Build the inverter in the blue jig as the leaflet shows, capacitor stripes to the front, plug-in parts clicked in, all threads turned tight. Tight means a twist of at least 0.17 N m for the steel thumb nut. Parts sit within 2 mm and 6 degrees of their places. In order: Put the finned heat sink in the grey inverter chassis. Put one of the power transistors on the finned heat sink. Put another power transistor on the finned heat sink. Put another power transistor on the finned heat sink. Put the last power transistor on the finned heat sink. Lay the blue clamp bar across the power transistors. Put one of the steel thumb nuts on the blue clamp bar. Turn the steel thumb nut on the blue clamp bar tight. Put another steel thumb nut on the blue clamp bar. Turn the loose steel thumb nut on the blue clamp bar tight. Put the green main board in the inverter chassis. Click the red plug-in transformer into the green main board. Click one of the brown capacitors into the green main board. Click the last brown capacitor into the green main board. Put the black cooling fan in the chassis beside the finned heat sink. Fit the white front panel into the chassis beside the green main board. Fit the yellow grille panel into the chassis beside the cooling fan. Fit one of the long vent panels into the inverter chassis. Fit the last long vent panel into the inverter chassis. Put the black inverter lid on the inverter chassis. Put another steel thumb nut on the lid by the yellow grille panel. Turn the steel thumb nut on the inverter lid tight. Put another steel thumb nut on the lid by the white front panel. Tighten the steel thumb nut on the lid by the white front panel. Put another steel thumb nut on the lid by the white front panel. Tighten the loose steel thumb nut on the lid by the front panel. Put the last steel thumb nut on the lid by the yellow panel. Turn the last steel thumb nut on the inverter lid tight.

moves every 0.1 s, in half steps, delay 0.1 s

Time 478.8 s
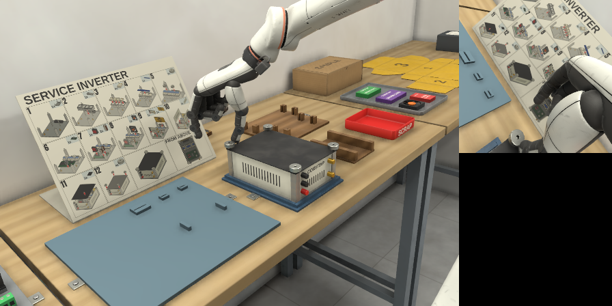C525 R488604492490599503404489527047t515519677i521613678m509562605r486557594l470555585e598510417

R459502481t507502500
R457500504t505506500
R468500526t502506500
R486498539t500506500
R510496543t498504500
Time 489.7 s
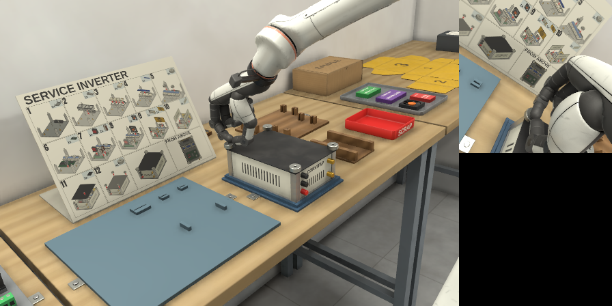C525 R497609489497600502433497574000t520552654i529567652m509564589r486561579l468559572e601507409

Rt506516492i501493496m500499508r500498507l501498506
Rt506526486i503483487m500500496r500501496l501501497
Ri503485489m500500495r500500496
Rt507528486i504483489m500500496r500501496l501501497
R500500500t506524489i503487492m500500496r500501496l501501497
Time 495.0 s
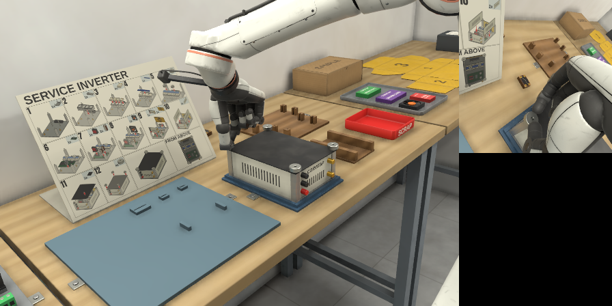C525 R497609489500600504537496593006t521545655i526582657m509562596r486559585l469557578e579517412

Rt507516493i502484491m500500499r499500499
hold
R499500496500514500500t508517492i503483490m500500499r499501499l500501499
R499500496500544500500
R499500496500570500500
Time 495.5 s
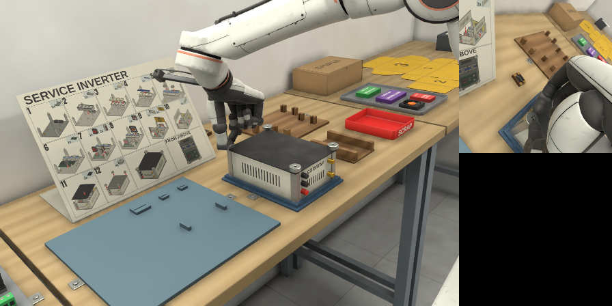C525 R497609489502600503545496589006t520545655i525582658m509562595r486559584l470557577e576519414

R497500497498562501500t510519491i504482489m500501499r500500499l501500499
R496500499498532499500
Rt512520491i504481489m500501498r500500498l501500499
Rt508520491i502480488
hold
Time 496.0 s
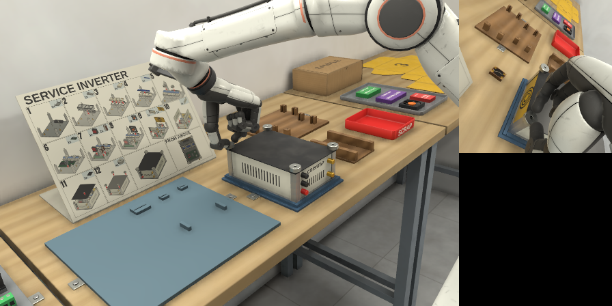C525 R497609488503600502576496565006t518546655i528582658m509563593r486559583l469558576e566528418

Rt503510496i498489494
Rt499500500i491501500m500500501r500500501l500500501
Rt501498500i491502500
Rt503497500i498501499
Rt501497500i499502499
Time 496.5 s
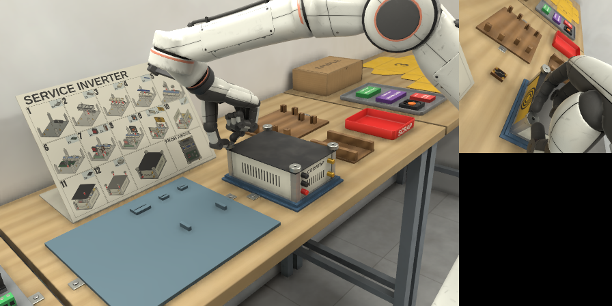C525 R496609489503600502575496566006t517546655i528583658m509563593r486559583l469558576e565529419

Rt500497500i500503500
Rt502492500i498511499m500499505r500499503l500500502
Rt504495500i498510499m500499507l500500503
Rt504498500i497507499m500500508l501497505
Rt503501500i498501500m500499507r500500503l501497505
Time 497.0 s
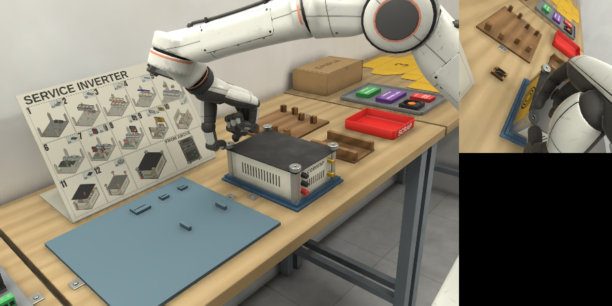C525 R496609488503600502575496566018t520538655i526593657m509562598r486558586l469558578e565529419

R504484499t502501500i499499500l501498504
R507458496m500499503r500500503
R515432485r500500503l501500502
R529418471r500500503l501500502
R543414461r500500503
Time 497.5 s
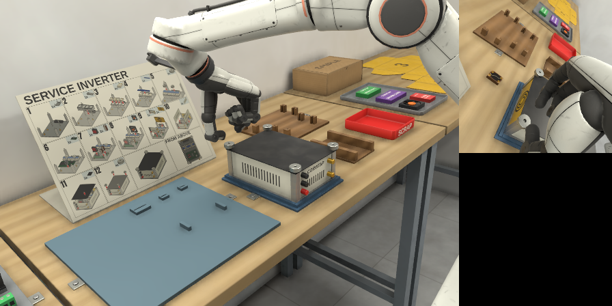C525 R497601487503600502575497566017t524539655i524594657m509561605r486558590l469555583e568526417

R547414453500500500500
R544430456r500499502
R536448465
R526466476
R518480484
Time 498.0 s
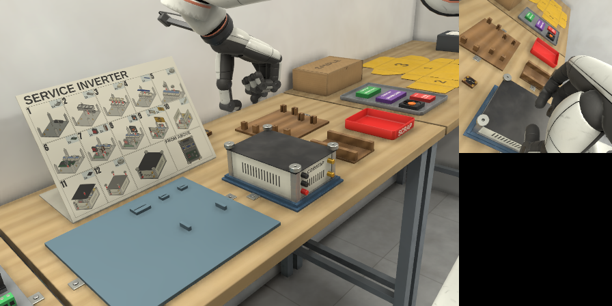C525 R507581476502600503575497566017t524539655i524594657m509561605r486557594l470555585e581515409

R510490491
R505496496
hold
hold
hold
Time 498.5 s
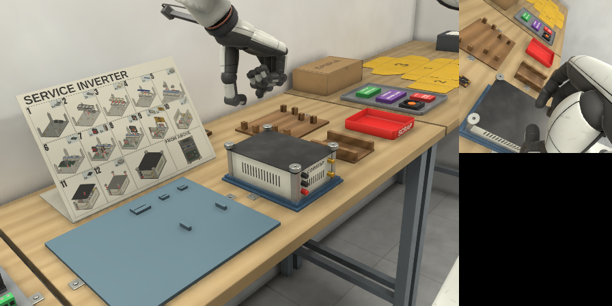C525 R510578474503600502575497566017t524539655i524594657m509561605r486557594l470555585e583514408

hold
R504498501
hold
hold
hold
hold
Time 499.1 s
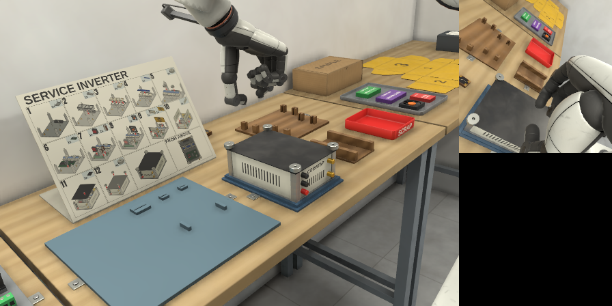C525 R510578474503600502575497566017t524539655i524594657m509561605r486557594l470555585e583514408

hold
hold
hold
hold
hold
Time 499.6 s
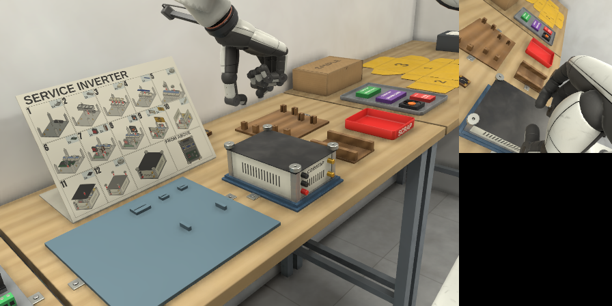C525 R510578474503600502575497566017t524539655i524594657m509561605r486557594l470555585e583514408

done
